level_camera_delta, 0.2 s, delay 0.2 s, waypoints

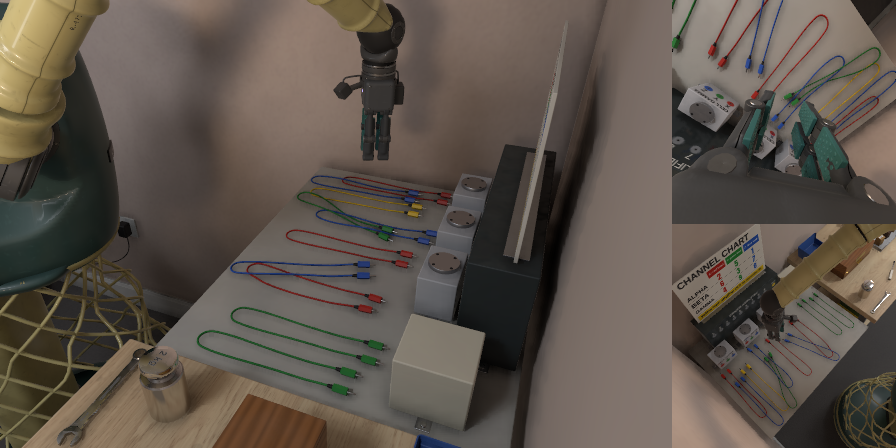R 78 460 981, -1 100 1, -4 -1 100, 35. Base. Camera 709, 0 55 83, 100 0 0

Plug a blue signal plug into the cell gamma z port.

R522569445500507500488 B500500500
